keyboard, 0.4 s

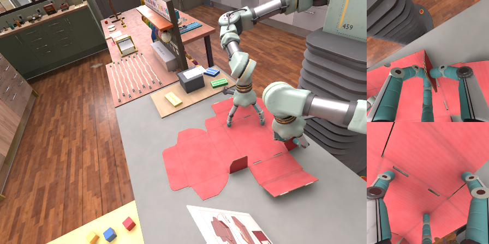R 128 635 642, 1 100 -1, 93 0 38, 142, tips 0 -80 146, 68 42 146, -68 34 147. L 247 591 450, 31 94 13, 40 0 -92, 0, tips 0 12 131, 6 -3 133, -4 -3 133. Base. Camera 650, -16 68 72, 97 23 0

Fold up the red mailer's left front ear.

R> x16 thumb 0 1 0 index 0 -3 1 middle -1 3 -1 L> a6 f3 s3 i1 l2 z21
